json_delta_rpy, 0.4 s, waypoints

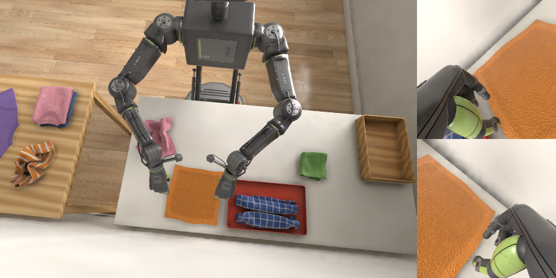R 668 -159 69, -1 9 -100, 99 13 0, 19, tips 15 23 124, 15 70 126, 6 44 74, -10 41 65, -22 39 59. L 663 73 74, -1 -8 -100, -98 21 -1, 18, tips 15 -24 125, 15 -70 126, 6 -43 74, -10 -40 66, -21 -39 59. Base. Camera 751 34 1125, -29 -3 -96, -10 99 0

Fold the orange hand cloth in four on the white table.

{"right": {"position": {"x": 19.7, "y": 5.3, "z": -28.8}, "rotation": {"roll": -0.4, "pitch": 0.5, "yaw": -9.6}, "thumb": {"thumb_x": 0.0, "thumb_y": -0.3, "thumb_z": 0.5}, "index": {"index_x": -0.3, "index_y": 0.1, "index_z": 0.0}, "middle": {"middle_x": -0.1, "middle_y": 0.0, "middle_z": 0.1}, "ring": {"ring_x": 0.0, "ring_y": 0.0, "ring_z": -0.6}, "little": {"little_x": 0.2, "little_y": 0.0, "little_z": 0.0}}, "left": {"position": {"x": 37.1, "y": 5.4, "z": -31.7}, "rotation": {"roll": 0.4, "pitch": -0.3, "yaw": 9.7}, "thumb": {"thumb_x": 0.1, "thumb_y": 0.3, "thumb_z": 0.1}, "index": {"index_x": -0.1, "index_y": -0.3, "index_z": 0.0}, "middle": {"middle_x": 0.0, "middle_y": 0.0, "middle_z": 0.1}, "ring": {"ring_x": 0.0, "ring_y": 0.0, "ring_z": 0.2}, "little": {"little_x": 0.6, "little_y": 0.0, "little_z": -0.8}}, "base": {"forward": 0.1, "left": -0.1, "turn_left": 0.0}}
